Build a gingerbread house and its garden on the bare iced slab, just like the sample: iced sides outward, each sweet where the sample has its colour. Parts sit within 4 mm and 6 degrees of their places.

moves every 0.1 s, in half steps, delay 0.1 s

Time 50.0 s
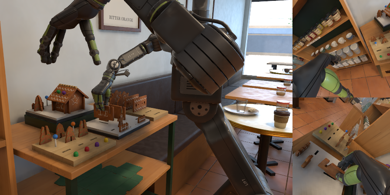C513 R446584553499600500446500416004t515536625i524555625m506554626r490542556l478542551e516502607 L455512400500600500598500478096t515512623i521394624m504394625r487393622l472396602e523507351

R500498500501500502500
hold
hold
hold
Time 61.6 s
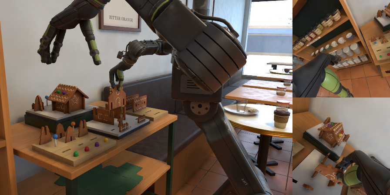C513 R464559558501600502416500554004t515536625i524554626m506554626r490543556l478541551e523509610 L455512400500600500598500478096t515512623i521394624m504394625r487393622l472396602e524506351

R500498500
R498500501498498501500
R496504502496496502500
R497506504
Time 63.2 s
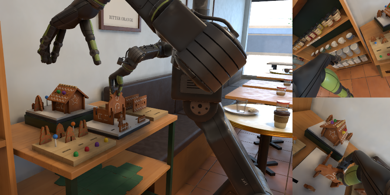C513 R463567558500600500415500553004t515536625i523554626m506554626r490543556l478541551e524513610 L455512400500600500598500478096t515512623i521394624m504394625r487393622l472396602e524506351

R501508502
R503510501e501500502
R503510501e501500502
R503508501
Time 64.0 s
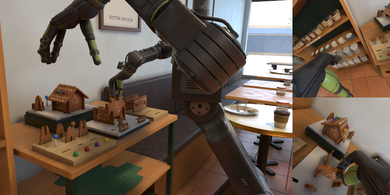C513 R463571558500600501415500553004t515536625i523554626m506554626r490543556l478541551e524514610 L455512400500600500598500478096t515512623i521394624m504394625r487393622l472396602e523506351

R501510502
R503510501
R503508501
R503508501
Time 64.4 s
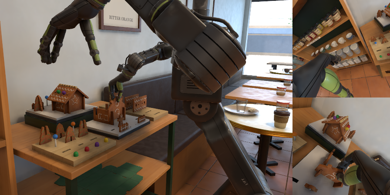C513 R463574558500600501415500553004t515536625i523554626m506554626r490543556l478541551e524515610 L455512400500600500598500478096t515512623i521394624m504394625r487393622l472396602e523506351

R501510502
R501510502
R503508501
R502508499
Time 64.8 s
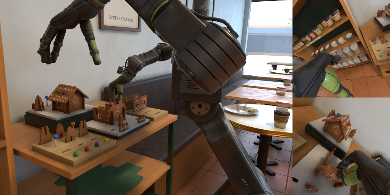C513 R463576558500600501415500553004t515536625i523554626m506554626r490543556l478541551e524517610 L455512400500600500598500478096t515512623i521394624m504394625r487393622l472396602e523506351

R502508499
R503504501
hold
hold
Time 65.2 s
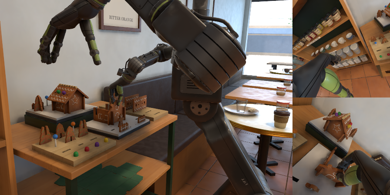C513 R463578558500600501415500553004t515536625i523554626m506554626r490543556l478541551e524517610 L455512400500600500598500478096t515512623i521394624m504394625r487393622l472396602e523506351

hold
Rt500505499i499497499m500498499
Rt500499500i500499500m500499500
Rt500498500i500502500m500502500
Rt500496500i500504500m500504500
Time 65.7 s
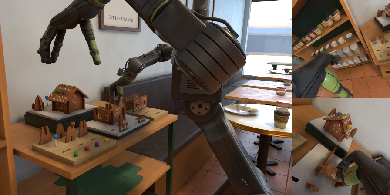C513 R463578558500600501415500553006t515534625i523555626m507555626r490543556l478541551e524517610 L455512400500600500598500478096t515512623i521394624m504394625r487393622l472396602e523506351

Rt500491499i500512499m500513499r500499502l500499501
R501500502t500491500i500512500r500497503l501497503
Rt500495500i500509500r500498506l501498505
Rt500499500r500499504
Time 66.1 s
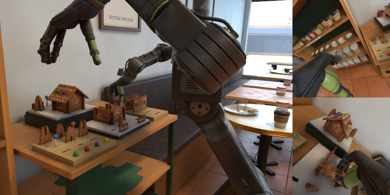C513 R463578558500600501415500553025t515526624i523566625m507566625r490541558l478539553e524517610 L455512400500600500598500478096t515512623i521394624m504394625r487393622l472396602e523506351

Rr500500503
Rr500500502l500501503
R503484501r500500502l500500504
R503462501r500500502e502480504
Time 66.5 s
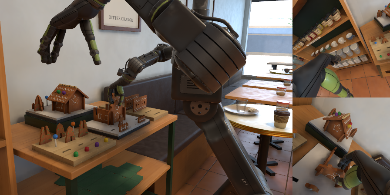C513 R463578558500600501415500553027t515526624i523568626m507568625r490540563l479540557e524517610 L455512400500600500598500478096t515512623i521394624m504394625r487393622l472396602e523506351

R499450521r500500502e519468511
R495454554r500500502
R493468586r500500502
R492482611
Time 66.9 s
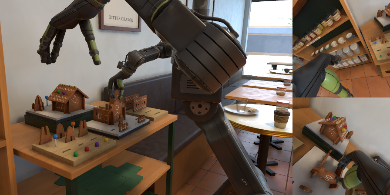C513 R462569566500600500415500553027t515526624i523568626m507568625r490540565l478539560e533511614 L455512399500600500598500478096t515512623i521394624m504394625r487393622l472396602e524506351

R490490621
R489496623500502500500
R489498623
R488498622500502500500
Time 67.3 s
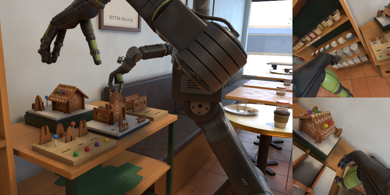C513 R460567593501600500415501553027t515526624i523568626m507568625r490540566l478539560e549510616 L455512400500600500598500478096t515512623i521394624m504394625r487393622l472396602e524506351

R488500622
R487504622503502501500
R488506622503504501500
R490508616
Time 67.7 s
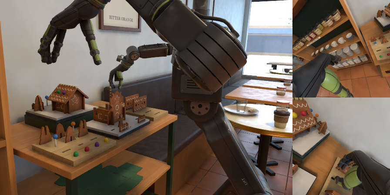C513 R458568620502600500416501554027t515526624i523568626m507568625r490540566l478539560e553510616 L455512400500600500598500478096t515512623i521394624m504394625r487393622l472396602e524506351

R490510603e487496500 Le501500502
R491516587
R494520561
R499528530
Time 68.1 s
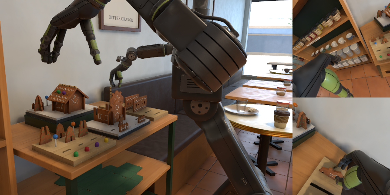C513 R456571641502600500416502555027t515526624i523568626m507568625r490540566l478539560e549510616 L455512400500600500598500478096t515512623i521394624m504394625r487393622l472396602e524506351

R500524509
hold
hold
hold
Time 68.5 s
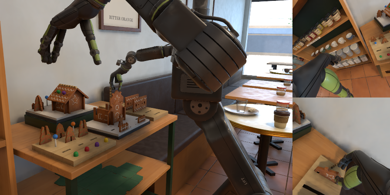C513 R456575644502600500416501555027t515526624i523568626m507568625r490540566l478539560e548511616 L455512400500600500598500478096t515512623i521394624m504394625r487393622l472396602e524506351

hold
hold
R501496497
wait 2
R502498499
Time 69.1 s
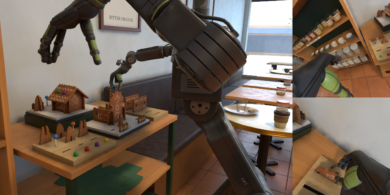C513 R456575643501600500416501555027t515526624i523568626m507568625r490540566l478539560e549510616 L455512400500600500598500478096t515512623i521394624m504394625r487393622l472396602e524506351

hold
R502500499t500505500i500495500m500495500
R504510500500502500500
R505522502t500505500i500494500m500495500
R504528500t500504500i500494500m500495500
R504528500t500504500i500494500m500495500
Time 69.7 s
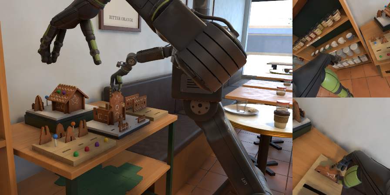C513 R456579644502600500417501556015t515531624i523561626m507562625r490540566l478539560e548511616 L455512400500600500598500478096t515512623i521394624m504394625r487393622l472396602e524506351

R502520499t500504500i500494500m500495500
R502512499t500504500i500494500m500495500
R502506499t500505500i500494500m500495500
Rt500503500i500498500m500495500
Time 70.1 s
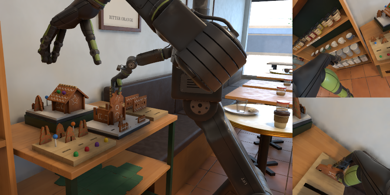C513 R456583644501600500417501556006t515535625i524555626m507556626r490540566l478539560e548512616 L455512400500600500598500478096t515512623i521394624m504394625r487393622l472396602e524506351

Rt500502499i500497499m500499499
Rt500507498i499495498m499498499r500500499l500500499
Rt501511497i499494498m499497498r500500497l501500497
hold
R502496499t501510497i499494498m500496498r500500497
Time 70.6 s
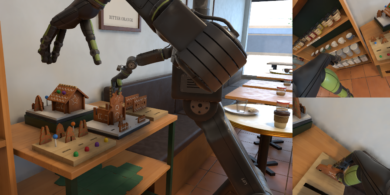C513 R456583644501600500417501556004t515536625i524555626m506555625r490540564l479539558e548512616 L455512400500600500598500478096t515512623i521394624m504394625r487393622l472396602e524506351

R502478499i499493498r500500497l501500497
R500456500
R498432496500494500500r500500497
R498412492500482500500r500500497l500500498
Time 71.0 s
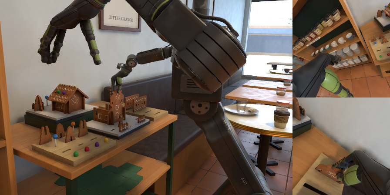C513 R456577644502600500417501555004t515536625i525554626m506555625r490540561l479539555e549511616 L455512400500600500598500478096t515512623i521394624m504394625r487393622l472396602e524506351

R499400485500464500500
R499396476500448500500
R498400468500438500500r500501498l500501498
R495406462500432500500
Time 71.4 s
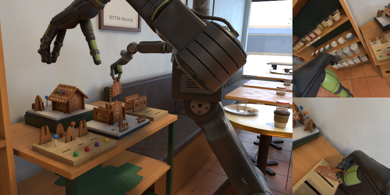C513 R456556639502600500404501527004t515536625i525554626m506555625r490540559l479539553e551507616 L455512400500600500598500478096t515512623i521394624m504394625r487393622l472396602e524506351

R493414454500428500500e472480498 Le500502500
R493422450500426500500r499501499l500501499
R491428446500426500500
R492436442500426500500
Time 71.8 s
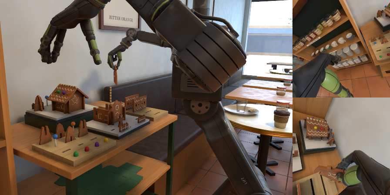C513 R454538629501600500404501473004t515536625i525554626m506555625r490541557l478541551e543504616 L455512400500600500598500478096t515512623i521394624m504394625r487393622l472396602e523506351

R492444439500426500500t502510497r500502499l500501500
R492450437500426500500e431476482
R492456433500426500500e431474478 Le500500500
R492462430500428500500
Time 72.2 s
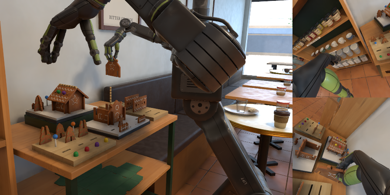C513 R452526616501600500433500425004t515536625i525554626m506555625r490543556l478542551e529499612 L455512400500600500598500478096t515512623i521394624m504394625r487393622l472396602e523506351

R491470427500428500500
R490480425500426500500
R490490420500426500500
R489502419500428500500
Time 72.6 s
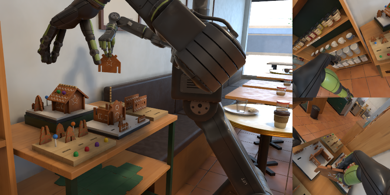C513 R449521599500600499484500401004t515536625i525554626m506555625r490543556l478542551e513497605 L455512400500600500598500478096t515512623i521394624m504394625r487393622l472396602e523506351

R490516420500428500500e442488459
R493530421499428498500e448474458
R493548427500428500500e456476459
R492566435500428500500e457490457
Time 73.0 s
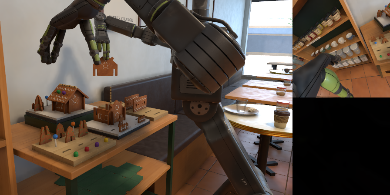C513 R446526581501600500539499408004t515536625i525554626m506555625r490543556l478542551e502493596 L455512400500600500598500478096t515512623i521394624m504394625r487393622l472396602e523506351

R494586447500428500500e453512458
R496598460500434500500t502510497i498493497e458534465
R498596474498452501500e471540477
R501584488498470501500e481534485
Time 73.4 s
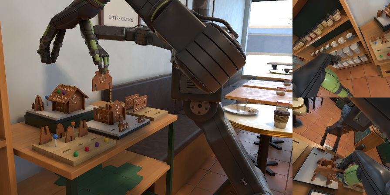C513 R444545570501600500579499439004t515536625i525553626m506555625r490543556l478542551e494498589 L455512399500600500598500478096t515512623i521394624m504394625r487393622l472396602e524506351

R503562496500484500500
R504542500
R503518501
hold
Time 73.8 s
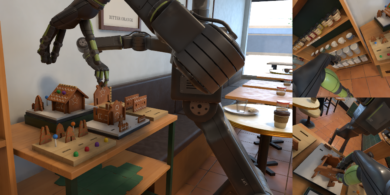C513 R444558569502600500585499447004t515536625i525553626m506555625r490543556l478542551e492503587 L455512400500600500598500478096t515512623i521394624m504394625r487393622l472396602e523506351

R501498502
hold
R503498501499502503500
R507500501499508503500
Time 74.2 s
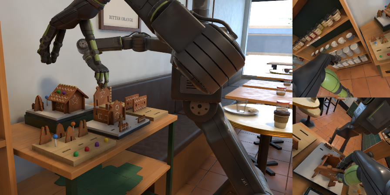C513 R444559569501600500584499446004t515536625i524553626m506555625r490543556l478542551e493503588 L455512400500600500598500478096t515512623i521394624m504394625r487393622l472396602e523506351

R509504500499514503500
R509508500501514502500
R507508501
R503508501t503510497i498494498
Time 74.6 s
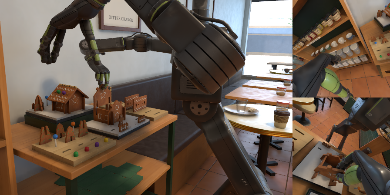C513 R445560569500600500580501440004t515536625i524553626m506555625r490543556l478542551e495504590 L455512400500600500598500478096t515512623i521394624m504394625r487393622l472396602e523506351

R503510501
R503510501
R503510501
R503508501
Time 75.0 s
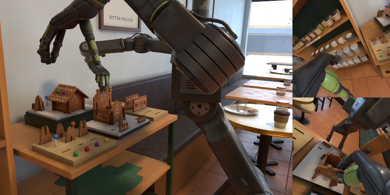C513 R445563569500600500580500440004t516536625i524554626m506555625r490543556l478542551e495505590 L455512400500600500598500478096t515512623i521394624m504394625r487393622l472396602e523506351

R503508501
R503508501
R501510502
R503510501
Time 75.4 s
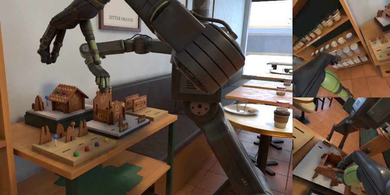C513 R445565569500600500580500440004t516536625i524554626m506555625r490543556l478542551e494506590 L455512400500600500598500478096t515512623i521394624m504394625r487393622l472396602e523506351

R503510501
R503508501
R503508501
R503508501
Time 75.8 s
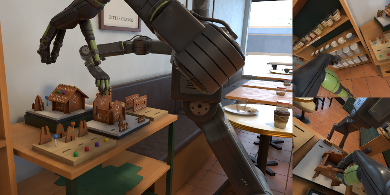C513 R445568569500600500580500440004t516536625i524554626m506555625r490543556l478542551e494508590 L455512400500600500598500478096t515512623i521394624m504394625r487393622l472396602e523506351

R503510501
R503510501
R503510501
R503508501
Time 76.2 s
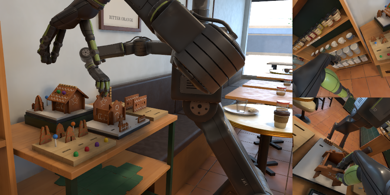C513 R445570569500600500580500440004t515536625i524554626m506555625r490543556l478542551e494509590 L455512400500600500598500478096t515512623i521394624m504394625r487393622l472396602e523506351

R503508501
R503510501e499500498
R503510501e498500496 Le501496502
R501508502498500501500e501500497
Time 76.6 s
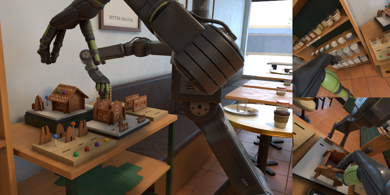C513 R445573569500600501580500440004t515536625i524554626m506555625r490543556l478542551e494510590 L455512400501600500598499478096t515512623i521394624m504394625r487393622l472396602e523507351

R501508502e499506498
R503510501e499510498
R503508501e499508498
R503506501e498500496 Le501496502
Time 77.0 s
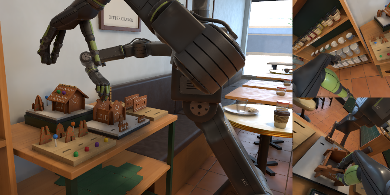C513 R445575569499600500580500440004t515536625i524554626m506555625r490543556l478542551e494511589 L455512400500600500598500478096t515512623i521394624m504394625r487393622l472396602e523506351

R503512501
R503510501
R503510501
R503506501
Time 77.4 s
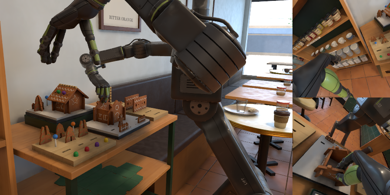C513 R445578569500600500580500440004t515536625i524554626m506555625r490543556l478542551e494512589 L455512400500600500598500478096t515512623i521394624m504394625r487393622l472396602e524506351

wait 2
Rt502508498i499495498m500497499
Rt501503499i499498499m500499499
Rt500499500i500501500m500501500
Rt500497500i500503500m500503500
Rt500495500i500505500m500505500
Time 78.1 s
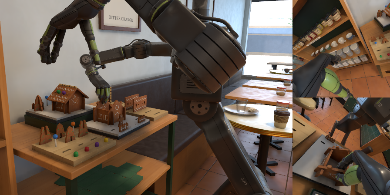C513 R445578569500600500580500440007t515534625i524555626m507557625r490543556l478542551e493512589 L455512400500600500598500478096t515512623i521394624m504394625r487393622l472396602e524506351

Rt500489500i500515500m500511500r500499502l500500502
Rt500492500i500512500r500498506l501498505
Rt500496500r500499505l500499503
Ri500502500r500499503l501498505
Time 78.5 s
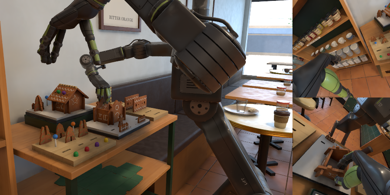C513 R445578569500600500580500440027t515525625i524568626m507567625r490541561l478540555e494512589 L455512400500600500598500478096t515512623i521394624m504394625r487393622l472396602e524506351

Rr500498503l500499504
R501496502r500498504
R501476502r500499503
R504452500500502500500r500500502l501500501
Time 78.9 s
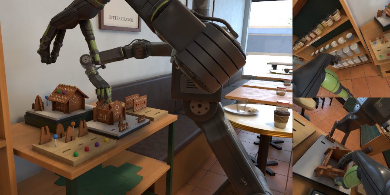C513 R445577569500600500580500440027t515526625i524568626m507568626r490539564l478539559e494511589 L455512400500600500598500478096t515512623i521394624m504394625r487393622l472396602e524506351

R525432501500518500500r500501501
R546426502500538500500r500501501
R564440509498558501500r500501501e591470576
R574462515498572501500e614476578
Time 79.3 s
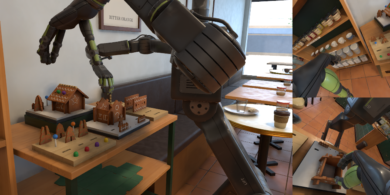C513 R453563569499600501561501421027t515526625i524568626m507568626r490540566l479539559e507505601 L455512399500600500598500478096t515512623i521394624m504394625r487393622l472396602e524506351

R573478522497578499500
R568488525497580499500
R560492526498580501500
R556500528497580499500
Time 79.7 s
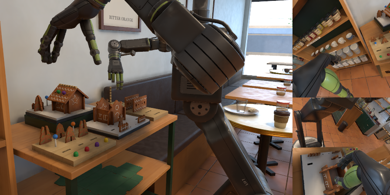C513 R468560575499600501506501400027t515526625i524568626m507568626r490540566l479539559e535504614 L455512400500600500598500478096t515512623i521394624m504394625r487393622l472396602e523507351

R553502530497580499500
R550504533498578501500
R546506535500578500500
R543508537499578498500
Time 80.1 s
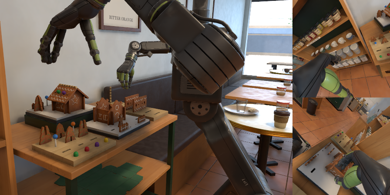C513 R479561582499600501448501415027t515526625i524568626m507568626r490540566l479539559e562507616 L455512400500600500598500478096t515512623i521394624m504394625r487393622l472396602e523507351

R540510541497578499500
R538512541498578501500
R535512545500578500500e583510470
R533514549499578498500e571512472
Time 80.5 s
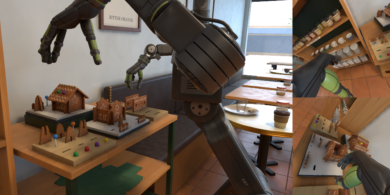C513 R488564592500600501409500459027t515526625i524568626m507568626r490540566l479539559e582510611 L455512400500600500598500478096t515512623i521394624m504394625r487393622l472396602e523506351

R527518551497580499500
R526522557499580498500
R520526564500578500500
R514530569500576500500e513508494
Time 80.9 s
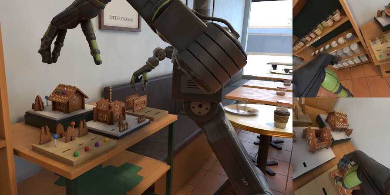C513 R494569604500600501402500519027t515526625i524568626m507568626r490540566l479539559e592510606 L455512400500600500598500478096t515512623i521394624m504394625r487393622l472396602e523506351

R505534569500566500500
R494538565500554500500
R492540546500534500500
R492536524
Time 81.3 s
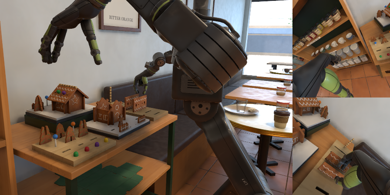C513 R494577617500600500417500556027t515526625i524568626m507568626r490540566l479539559e588511608 L455512400500600500598500478096t515512623i521394624m504394625r487393622l472396602e523506351

R495522509
hold
hold
R499510498501498497500t500506500i500493500m500495500
